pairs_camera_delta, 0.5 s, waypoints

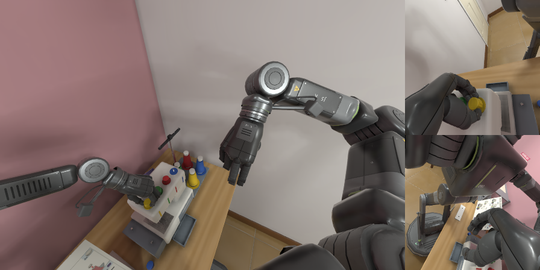R 97 97 348, 0 77 64, -51 55 -66, 34, tips 15 22 125, 23 71 126, 7 71 125, -10 40 66, -21 39 59. L -206 250 504, -1 77 64, -100 5 -8, 19, tips 16 -30 124, 24 -64 125, 6 -63 125, -10 -40 63, -21 -39 57. Base. Camera 781, 0 -77 -64

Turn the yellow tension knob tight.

R: position x=+0 y=+1 z=+1 rotation rx=-0.1 ry=+0.0 rz=+0.0 thumb thumb_x=+0 thumb_y=+0 thumb_z=+0 index index_x=+0 index_y=+0 index_z=+0 middle middle_x=+0 middle_y=+0 middle_z=+0 ring ring_x=+0 ring_y=+0 ring_z=-1 little little_x=+0 little_y=+0 little_z=+0 | L: position x=+1 y=+0 z=+0 rotation rx=-0.4 ry=+44.7 rz=+36.6 grip=-15 thumb thumb_x=+1 thumb_y=-24 thumb_z=-9 index index_x=-2 index_y=+13 index_z=-4 middle middle_x=+0 middle_y=+13 middle_z=-5 ring ring_x=+0 ring_y=+0 ring_z=-5 little little_x=+1 little_y=+0 little_z=-3 | base forward=+0 left=+0 turn_left=+0.0
